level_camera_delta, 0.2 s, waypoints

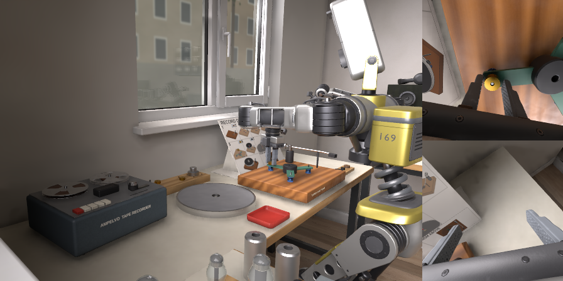R 504 220 1683, -24 83 51, 90 0 43, 110. L 276 359 1382, -1 100 0, 48 0 -88, 32. Base. Camera 1172, 0 19 98, 100 -1 0

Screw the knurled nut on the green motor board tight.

L500500500501442500500 B500500500
